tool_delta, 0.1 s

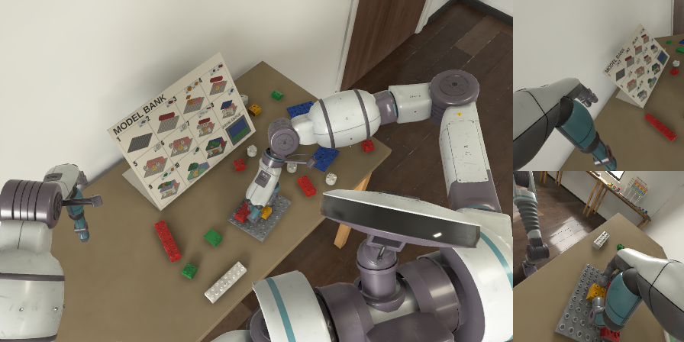R 14 1213 659, 0 100 0, -61 0 -79, 15, tips 24 33 133, 26 81 136, 9 55 79. L -398 907 501, -1 100 0, 27 0 -96, 119, tips 22 14 152, 30 -130 154, 6 -130 154. Base. Camera 1240, 0 84 55, 100 0 0

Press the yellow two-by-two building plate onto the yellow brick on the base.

R500500493500500500501t500499500i500501500m500500500 L500500500 B500500500
